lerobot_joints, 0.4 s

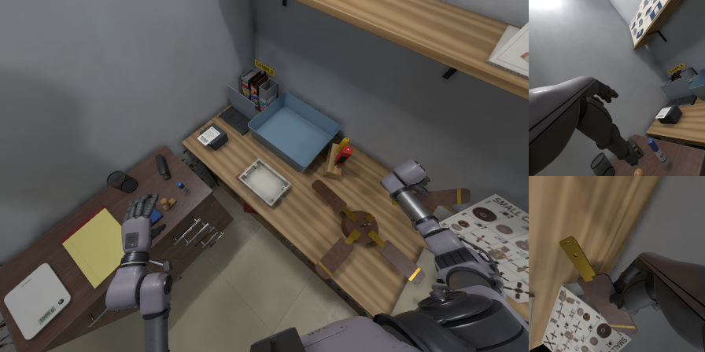R joints -11 49 78 4 -83 -3, 231 -740 198, -75 -55 -37, 64 -45 -62, 0, tips 15 41 123, 21 52 126, 5 52 125, -12 42 56, -28 40 51. L joints -25 17 131 12 -23 4, 448 280 328, 70 -12 -71, -70 12 -71, 96, tips 15 12 123, 26 -105 124, 5 -106 125, -16 -106 122, -40 -102 103. Torso joints 625. Base. Head -18 66. Camera 216 -18 915, 39 -13 -91, -31 -95 0
{"right_j1.pos": -11.1, "right_j2.pos": 48.9, "right_j3.pos": 78.1, "right_j4.pos": 3.5, "right_j5.pos": -82.6, "right_j6.pos": -3.0, "right_grip.pos": 0, "right_thumb_x.pos": 14.6, "right_thumb_y.pos": 40.7, "right_thumb_z.pos": 123.4, "right_index_x.pos": 20.8, "right_index_y.pos": 52.1, "right_index_z.pos": 126.1, "right_middle_x.pos": 5.0, "right_middle_y.pos": 51.8, "right_middle_z.pos": 125.4, "right_ring_x.pos": -11.7, "right_ring_y.pos": 42.1, "right_ring_z.pos": 55.6, "right_little_x.pos": -27.6, "right_little_y.pos": 39.7, "right_little_z.pos": 51.0, "left_j1.pos": -24.7, "left_j2.pos": 16.8, "left_j3.pos": 131.4, "left_j4.pos": 12.0, "left_j5.pos": -23.2, "left_j6.pos": 3.7, "left_grip.pos": 100, "left_thumb_x.pos": 15.0, "left_thumb_y.pos": 12.0, "left_thumb_z.pos": 123.1, "left_index_x.pos": 25.9, "left_index_y.pos": -105.5, "left_index_z.pos": 124.4, "left_middle_x.pos": 5.0, "left_middle_y.pos": -106.2, "left_middle_z.pos": 125.3, "left_ring_x.pos": -16.1, "left_ring_y.pos": -106.3, "left_ring_z.pos": 121.7, "left_little_x.pos": -39.7, "left_little_y.pos": -102.0, "left_little_z.pos": 103.2, "t1.pos": 624.8, "forward.pos": 0.0, "left.pos": 0.0, "turn_left.pos": 0.0, "pan.pos": -18.0, "tilt.pos": 66.0}

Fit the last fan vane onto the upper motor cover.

{"right_j1.pos": -2.6, "right_j2.pos": 40.0, "right_j3.pos": 74.4, "right_j4.pos": -7.7, "right_j5.pos": -87.7, "right_j6.pos": -23.0, "right_grip.pos": 0, "right_thumb_x.pos": 20.7, "right_thumb_y.pos": 75.8, "right_thumb_z.pos": 103.4, "right_index_x.pos": 18.8, "right_index_y.pos": 28.2, "right_index_z.pos": 114.2, "right_middle_x.pos": 5.0, "right_middle_y.pos": 33.9, "right_middle_z.pos": 113.5, "right_ring_x.pos": -11.6, "right_ring_y.pos": 42.1, "right_ring_z.pos": 55.6, "right_little_x.pos": -27.4, "right_little_y.pos": 39.7, "right_little_z.pos": 50.9, "left_j1.pos": -24.7, "left_j2.pos": 16.9, "left_j3.pos": 131.4, "left_j4.pos": 12.1, "left_j5.pos": -23.2, "left_j6.pos": 3.7, "left_grip.pos": 100, "left_thumb_x.pos": 15.0, "left_thumb_y.pos": 11.9, "left_thumb_z.pos": 123.1, "left_index_x.pos": 25.9, "left_index_y.pos": -105.4, "left_index_z.pos": 124.4, "left_middle_x.pos": 5.0, "left_middle_y.pos": -106.2, "left_middle_z.pos": 125.3, "left_ring_x.pos": -16.1, "left_ring_y.pos": -106.3, "left_ring_z.pos": 121.7, "left_little_x.pos": -39.7, "left_little_y.pos": -102.0, "left_little_z.pos": 103.2, "t1.pos": 624.8, "forward.pos": -0.1, "left.pos": 0.0, "turn_left.pos": 0.0, "pan.pos": -17.9, "tilt.pos": 66.0}
